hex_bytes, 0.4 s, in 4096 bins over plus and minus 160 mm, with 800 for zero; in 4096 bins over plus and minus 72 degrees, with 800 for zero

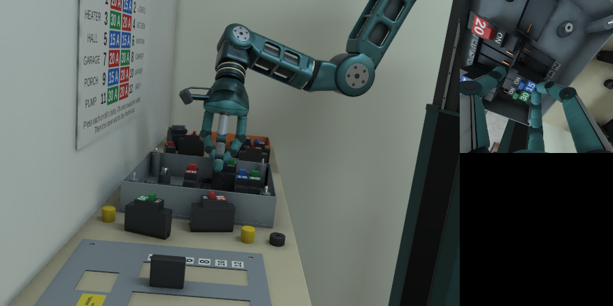R 2 224 919, -2 100 -1, 4 1 100, 39, tips 0 -66 153, 8 5 152, -8 4 153. Base. Camera 300, 2 23 97, 100 -10 0

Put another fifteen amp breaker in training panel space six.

80982C7267F27F180EC288008008007CE7DC80F8107F97E8800800800
